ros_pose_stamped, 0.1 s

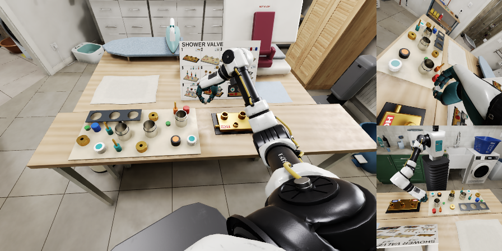R 522 -390 133, 0 0 -100, 61 79 0, 10, tips 16 35 124, 24 60 125, 6 60 125, -10 43 56, -22 42 51. Base. Camera 81 -43 630, 54 -32 -78, -48 -88 2
pose: {position: {x: 0.5219, y: -0.3899, z: 0.1331}, orientation: {x: -0.323, y: -0.947, z: -0.001, w: 0.001}}
gripper: {position: 0.0095}
thumb: {thumb_x: 0.0155, thumb_y: 0.0352, thumb_z: 0.1241}
index: {index_x: 0.0235, index_y: 0.0595, index_z: 0.1249}
middle: {middle_x: 0.0061, middle_y: 0.0599, middle_z: 0.1251}
ring: {ring_x: -0.0097, ring_y: 0.0427, ring_z: 0.0560}
little: {little_x: -0.0220, little_y: 0.0421, little_z: 0.0510}
base: {forward: 0.0000, left: 0.0000, turn_left: 0.000}

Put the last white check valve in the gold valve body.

pose: {position: {x: 0.5221, y: -0.3897, z: 0.1331}, orientation: {x: -0.322, y: -0.947, z: 0.000, w: 0.001}}
gripper: {position: 0.0000}
thumb: {thumb_x: 0.0155, thumb_y: 0.0455, thumb_z: 0.1210}
index: {index_x: 0.0226, index_y: 0.0551, index_z: 0.1236}
middle: {middle_x: 0.0059, middle_y: 0.0537, middle_z: 0.1223}
ring: {ring_x: -0.0098, ring_y: 0.0428, ring_z: 0.0559}
little: {little_x: -0.0213, little_y: 0.0413, little_z: 0.0509}
base: {forward: 0.0000, left: 0.0000, turn_left: -0.082}
